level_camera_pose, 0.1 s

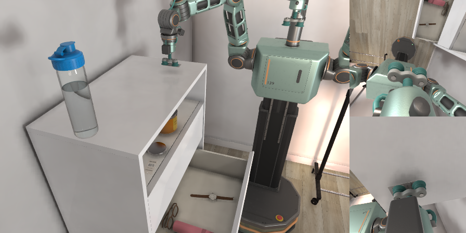R -32 430 1083, -1 100 -1, -93 -1 36, 0. L 447 266 1038, 0 100 0, -91 0 41, 40. Camera 1794, -1 54 84, 100 3 0
R492608521499600499407499536000 L612567509500600500409500541040

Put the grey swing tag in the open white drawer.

R500607515
